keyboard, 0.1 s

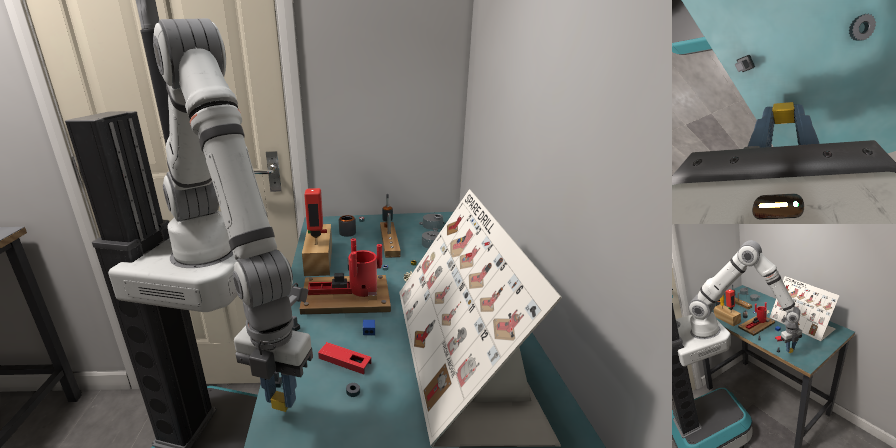R -119 518 505, 0 100 0, 94 0 -35, 25. Camera 564, -2 39 92, 100 5 0

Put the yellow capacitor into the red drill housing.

> d5 r10 w21 e4 x9
